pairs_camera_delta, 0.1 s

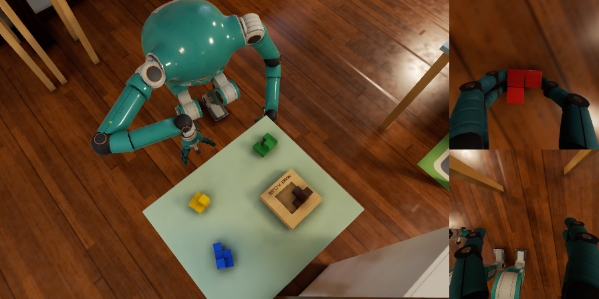R -115 14 1440, 19 49 85, -86 50 -10, 126, tips 0 -75 146, 12 74 147, -12 74 147. L 241 -166 1997, -4 8 100, 98 -17 5, 44, tips 0 31 145, 12 -30 147, -12 -30 146. Base. Camera 1798, -2 -41 -91

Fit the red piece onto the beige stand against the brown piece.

R: position x=+0 y=+0 z=+0 thumb thumb_x=+0 thumb_y=+0 thumb_z=+0 index index_x=+0 index_y=+0 index_z=+0 middle middle_x=+0 middle_y=+0 middle_z=+0 | L: position x=-1 y=-9 z=-21 grip=-15 thumb thumb_x=+0 thumb_y=-23 thumb_z=-7 index index_x=+0 index_y=+19 index_z=-5 middle middle_x=+0 middle_y=+18 middle_z=-5 | base forward=+0 left=+0 turn_left=+0.0
